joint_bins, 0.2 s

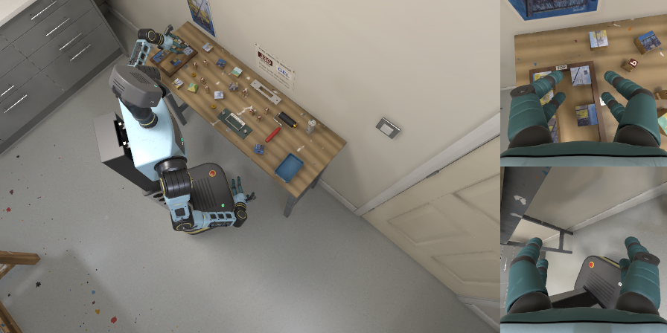R joints -20 12 5 72 85 -62 27, 300 -174 692, 33 77 -54, 36 -63 -69, 112, tips 19 -66 131, 19 66 131, -19 66 131, -19 -66 131. L joints -37 20 69 103 63 -70 54, 225 654 936, 58 21 -79, 32 -95 -1, 57, tips 19 36 131, 19 -36 131, -19 -37 131, -19 37 132. Torso joints 785. Base. Camera 271 -618 2324, 6 32 -95, 94 -33 -5

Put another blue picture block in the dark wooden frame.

128 128 128 128 128 128 128 255 128 128 128 128 128 128 128 128 128 128 128 128 124 121 114 151 124 126 136 127 128 128 128 128 128 128 128 128 128 128 128 128 128 128 128 128
